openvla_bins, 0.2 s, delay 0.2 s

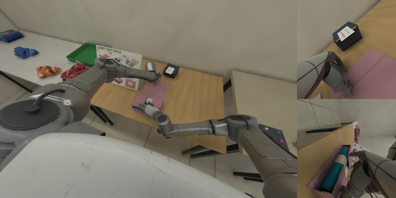R 29 57 744, 25 -25 94, -93 -33 16, 67, tips 13 12 124, 29 143 117, 7 47 80, -11 43 71. L 69 -171 955, -5 63 78, -47 68 -57, 15, tips 16 -29 122, 18 -73 123, 7 -47 81, -10 -43 71. Base. Head 21 56. Camera 706, 0 -55 -83

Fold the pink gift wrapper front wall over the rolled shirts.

128 128 128 128 128 128 163 128 128 128 128 128 128 128 128 128 128 128 128 128 128 127 128 128 128 36 128 128 128 128 128 128 128 128 128 128 128 128 128 128 128 128 128
